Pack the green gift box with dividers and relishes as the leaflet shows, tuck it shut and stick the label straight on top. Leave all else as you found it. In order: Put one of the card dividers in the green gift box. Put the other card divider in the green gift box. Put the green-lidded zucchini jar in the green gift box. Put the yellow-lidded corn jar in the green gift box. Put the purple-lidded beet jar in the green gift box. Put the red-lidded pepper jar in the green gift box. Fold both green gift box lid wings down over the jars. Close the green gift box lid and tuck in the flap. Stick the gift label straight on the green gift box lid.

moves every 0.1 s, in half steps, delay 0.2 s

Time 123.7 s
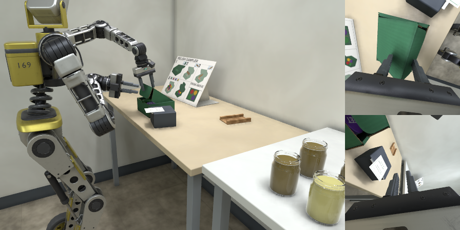C519 R459569541598518504518402501020e432589479 L466580591520597512416523452046e399501621

hold
hold
hold
L502506502502500498497
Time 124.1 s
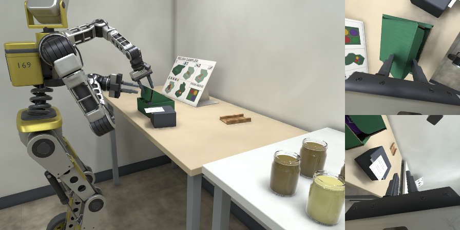C519 R459569541598518504518402501020e432589479 L466582591532593518419536454046e398500622

L500512500503500496500
L498516498503500494500
L496516499503500494500e502498498
L496514499503500496500
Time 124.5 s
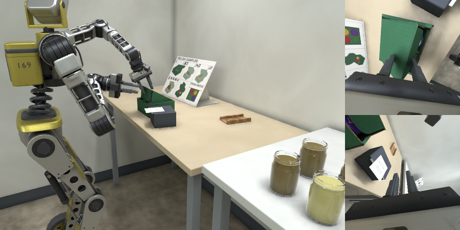C519 R459569541598518504518402501020e432589479 L465583591534592519420539454043e398500622

L498512500
L500510500502500498500
hold
hold
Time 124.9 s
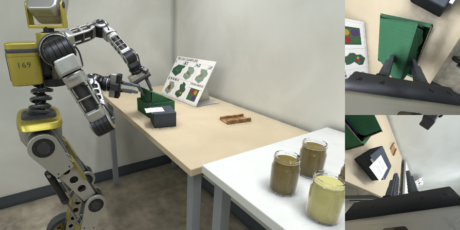C519 R459569541598518504518402501020e432589479 L465586590537591521421542455044e398500621

hold
L498504500502500498500
L498506498503500494500
L496508499505500491500
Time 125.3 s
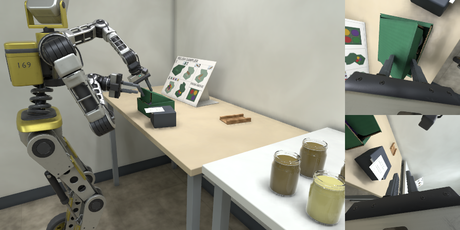C519 R459569541598518504518402501020e432589479 L465586590538590521422543455043e398500621

L496508499507500491500
L496510499505500493500
L496512499503500496500
L496512499502500498500
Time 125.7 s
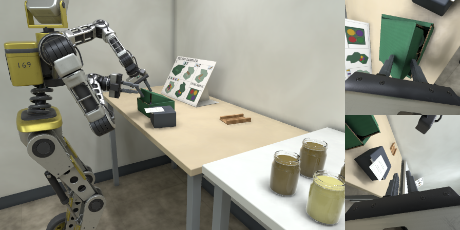C519 R459569541598518504518402501020e432589479 L464587590544586525425551457044e399501621

hold
L496510499
hold
hold
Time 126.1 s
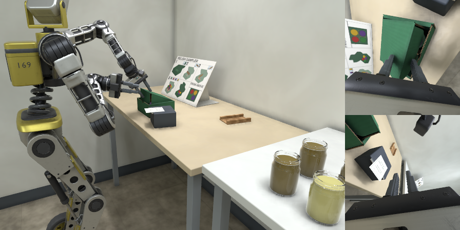C519 R459569541598518504518402501020e432589479 L464587590547584527427554458044e399501621

L496512499
L496512499499500504506
hold
L498508500
L500502500500500500500
hold
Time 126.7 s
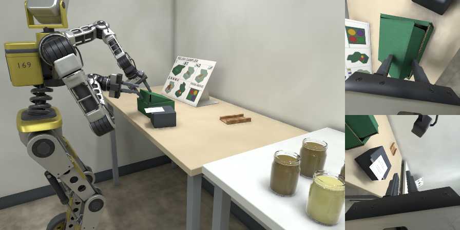C519 R459569541598518504518402501020e432589479 L463589589546585526426553458050e399502621

hold
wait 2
L500506502497500506503
L498512500493500511512
L494518497492500515500
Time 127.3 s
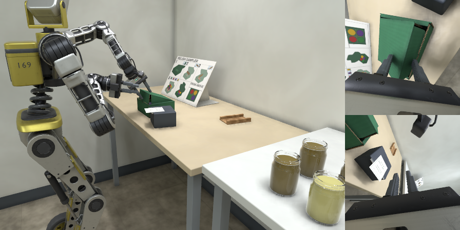C519 R459569541598518504518402501020e432589479 L463589589546585526426553458051e399502621

L491518493490500515500
L489520493488500520500
L491520493487500522500e504504498
L493518495487500522500e506510497
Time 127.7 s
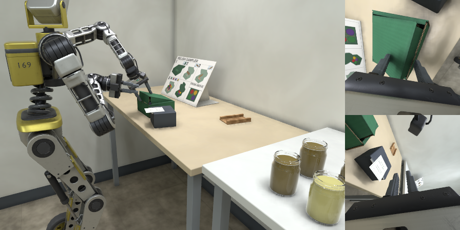C519 R459569541598518504518402501020e432589479 L462592589537590521421543455063e399503621

L496518497489500522500e506518499
L496516499490500519500e506520499
L498514498492500515500e508518497
L498508500495500509500e504512500
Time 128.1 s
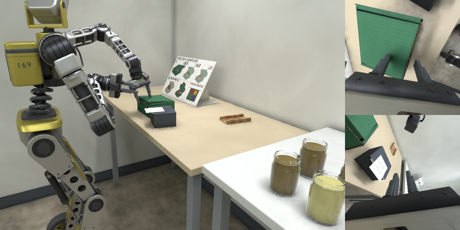C519 R459569541598518504518402501020e432589479 L460595588522597512416525452063e401506621

L500500500
L500476500
L502448502498500500490
L515434506494500501500
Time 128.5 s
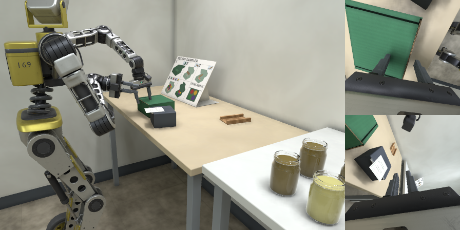C519 R459569541598518504518402501020e431589479 L460597588515599509414517451063e401508621

L532436510490498501465e492480501
L554444515482498502500e503498496
L571452519474498505474e513522492
L577456523470498506500e524532483
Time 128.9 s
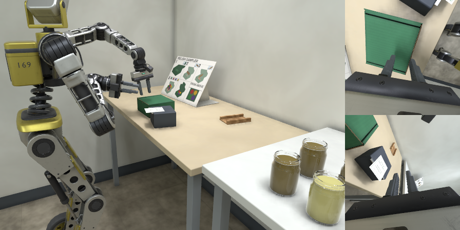C519 R459569541598518504518402501020e432589479 L463585589514599504415515450026e399504622

L573458521472498503500e533530472
L546474514484500502500
L517492506
hold
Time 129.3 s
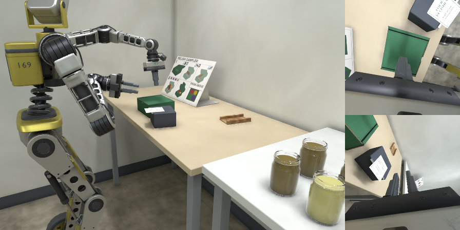C519 R459569541598518504518402501020e432589479 L479574593511598484415501447000e404509618

L500500502500498498500
hold
hold
R500536498501500494500e466512472
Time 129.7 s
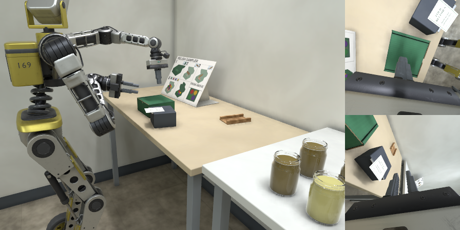C519 R459569541598518504518402501020e432589479 L481573594510598482415499447000e405510617

R500570498502500486500e437524447
R500584498502500482500e433520446
R500580500500498484500e455510461
R502572500501498490500e481504478
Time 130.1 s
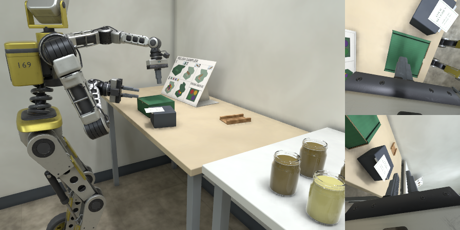C519 R460576541599513504513401501020e425591473 L481573594511598482415500447000e405510617

R506560499501500494500
R516542500
R524526501
R532512502
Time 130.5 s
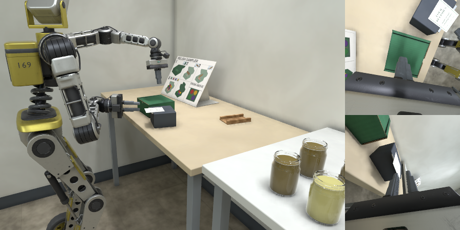C519 R460592541600503504503400500020e419593468 L481573594511598482415500447000e405510617

R536504501
R532500500
R520500499
R510500501
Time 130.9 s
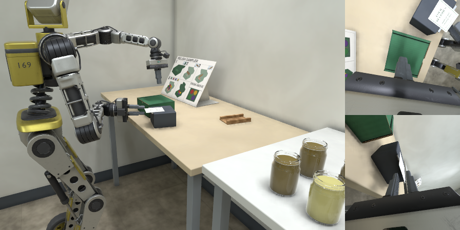C519 R467595541600503504503400500020e421592468 L481573594511598482415500447000e405510617

hold
hold
R500500500500500500480
hold
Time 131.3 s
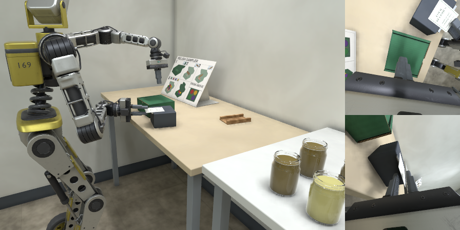C519 R470595541600503504503400500020e423592468 L481573594511598482415500447000e405510617

hold
hold
hold
hold
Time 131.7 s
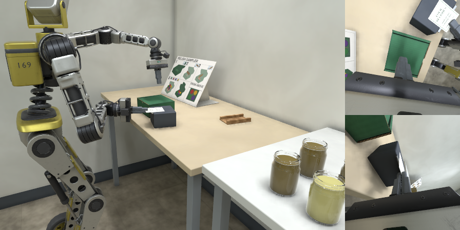C519 R470595541600503504503400500000e423592468 L481573594511598482415500447000e405510617

R490482497
R477464493
R456454489
R453454492500500500500
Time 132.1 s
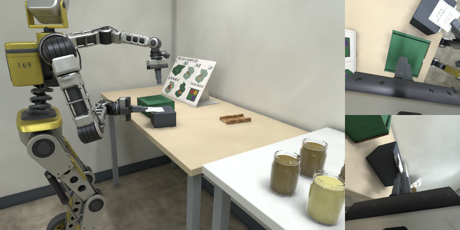C519 R469593541600503504503400500000e423592467 L481574594511598482415499447000e405510617

R461462509500496502500
R474472532498494502500
R496484565499490504500e488504550
R516498593497486506500e490502566
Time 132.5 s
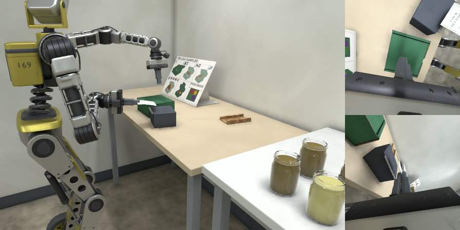C519 R460584542600505506505400500000e419593468 L481573594511598482415500447000e405510617

R525506606497484508500
R526506608497484508500
R526504608497484508500
R526506608497482508500
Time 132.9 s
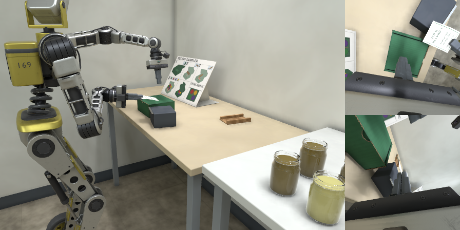C519 R463583561598510516509400503000e418593481 L481573594511598482415500447000e405510617

R524506608497482508500
R522506598497484506500e526470565
R514504561499490504500e523478539
R507502521
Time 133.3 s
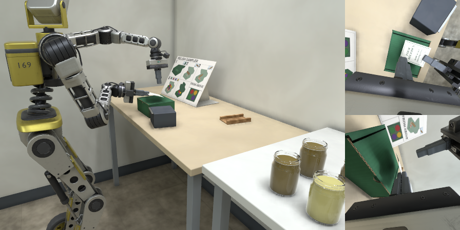C519 R468584584595516527514401507000e420589497 L481573594511598482415500447000e405510617

R500502502500498502500 L500500498
R500500500
L500504500
R498504498 L500524500
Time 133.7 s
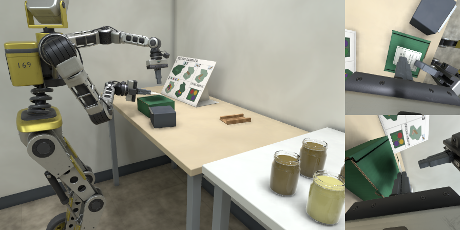C519 R469585589594517529515402508000e423586502 L481573594511598482415500447000e405510617

R496510497500498500500 L502544502
R496522497 L504554501
R500532498 L504554500
R500532500 L502554502
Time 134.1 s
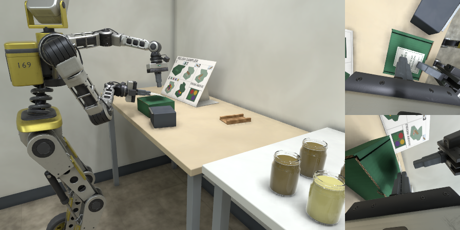C519 R469586589594517530515402508000e423586501 L481580594511598482415499447000e405513617

R500524500 L502552502e505524493
R498512500 L502542502e505516493
L500528500
R500500500 L500522500
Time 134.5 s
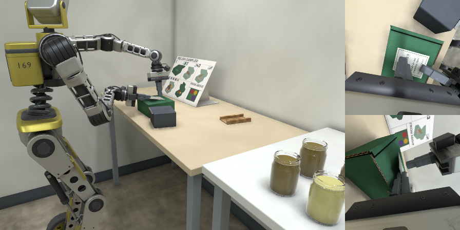C519 R469592589594517530515402508000e422587501 L482591594511598482415499447000e407519616

L500520500
L500514500500502500500
hold
L500512500500500500500
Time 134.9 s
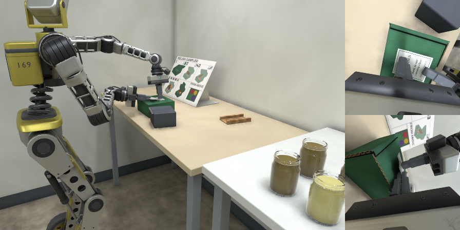C519 R468592589594517530515402508000e422587500 L482595594511598482415500447000e407522615

hold
hold
R500496500500500500512
R500492500
hold
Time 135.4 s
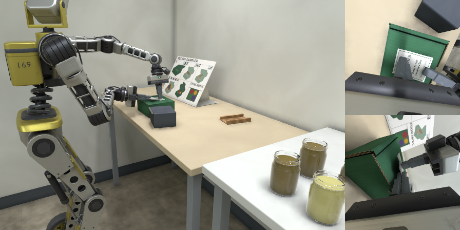C519 R468592589594517530515402508000e422587500 L482595594511598482415500448000e407522615

R498498498
R481494492
R468490484e499506490
R484482470500502504503e511506476
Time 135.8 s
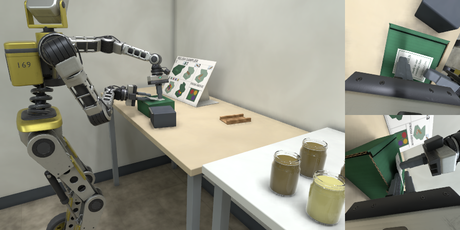C519 R468591589594517530515401508012e422587501 L482595594511598482415500448000e407522615

R512476454499502506505 L500510498
R531472442499500510500 L498504498
R540468436499500510503 L493498495
R544466434499502510500 L476494485
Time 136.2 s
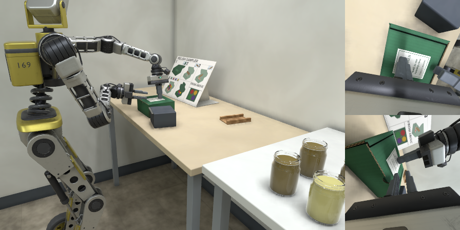C519 R465587582593519530518402508017e424588496 L482595594511598482415500448000e407522615

R540466436499502510500 L465496478
R523478461 L472510485
R508494487 L487524494
L496520499
